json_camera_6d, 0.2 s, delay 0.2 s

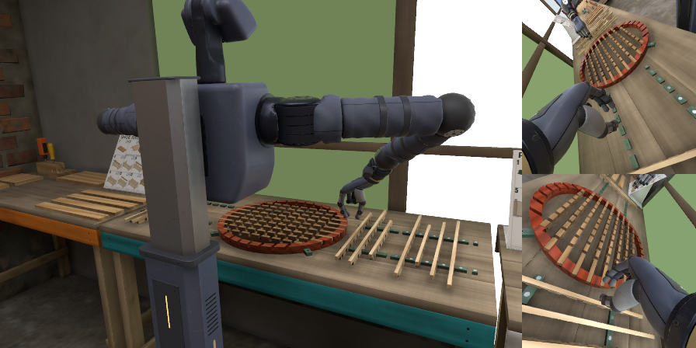R 297 132 1205, 4 97 23, -78 -11 62, 22, tips 14 28 124, 24 65 125, 7 65 125, -10 40 66, -22 39 59. L -249 13 1523, 5 97 23, -86 -8 50, 24, tips 14 -27 124, 24 -66 126, 6 -66 125, -9 -40 66, -22 -39 59. Base. Camera 1269, -4 -97 -23
{"right": {"position": [0.297, 0.132, 1.205], "rotation": [-0.627, 0.205, -0.752, -0.778, -0.111, 0.618], "gripper": 0.022, "thumb": [0.014, 0.028, 0.124], "index": [0.024, 0.065, 0.125], "middle": [0.007, 0.065, 0.125], "ring": [-0.010, 0.040, 0.066], "little": [-0.022, 0.039, 0.059]}, "left": {"position": [-0.249, 0.013, 1.523], "rotation": [-0.504, 0.223, -0.834, -0.862, -0.079, 0.500], "gripper": 0.024, "thumb": [0.014, -0.027, 0.124], "index": [0.024, -0.066, 0.126], "middle": [0.006, -0.066, 0.125], "ring": [-0.009, -0.040, 0.066], "little": [-0.022, -0.039, 0.059]}, "base": [0.000, 0.000, 0.000]}

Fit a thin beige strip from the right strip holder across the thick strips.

{"right": {"position": [0.312, 0.155, 1.188], "rotation": [-0.503, 0.223, -0.835, -0.863, -0.082, 0.498], "gripper": 0.023, "thumb": [0.015, 0.028, 0.124], "index": [0.024, 0.065, 0.125], "middle": [0.007, 0.065, 0.125], "ring": [-0.010, 0.040, 0.066], "little": [-0.021, 0.039, 0.059]}, "left": {"position": [-0.249, 0.012, 1.523], "rotation": [-0.504, 0.224, -0.834, -0.862, -0.079, 0.500], "gripper": 0.024, "thumb": [0.015, -0.027, 0.124], "index": [0.024, -0.067, 0.126], "middle": [0.006, -0.066, 0.125], "ring": [-0.009, -0.040, 0.066], "little": [-0.021, -0.039, 0.059]}, "base": [0.000, 0.000, 0.000]}
